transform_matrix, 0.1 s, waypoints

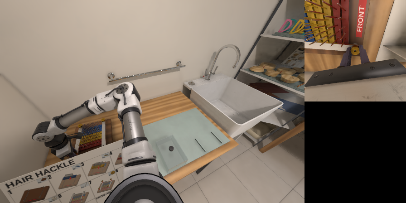R 558 369 825, 0 0 -100, -89 -45 0, 24. Base. Camera 253 -15 1415, 74 -14 -66, -18 -98 0
matrix: 0.455 -0.891 0.001 0.558 -0.891 -0.455 0.000 0.369 0.000 -0.001 -1.000 0.825; gripper: 0.024
base: 0.000 0.000 0.000

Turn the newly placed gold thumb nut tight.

matrix: 0.462 -0.887 0.001 0.557 -0.887 -0.462 0.000 0.369 0.001 -0.001 -1.000 0.825; gripper: 0.000
base: 0.000 -0.001 0.000
